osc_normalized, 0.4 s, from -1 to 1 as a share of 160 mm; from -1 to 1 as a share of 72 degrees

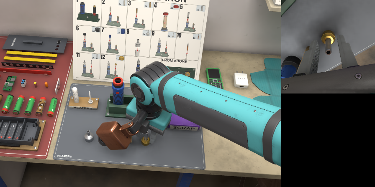R 648 34 37, 0 0 -100, -91 -41 0, 32. Camera 291 373 814, 49 -42 -77, -60 -80 5

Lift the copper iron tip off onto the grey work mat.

[0.094, -0.083, 0.341, 0.000, 0.001, -0.055, 0.42]
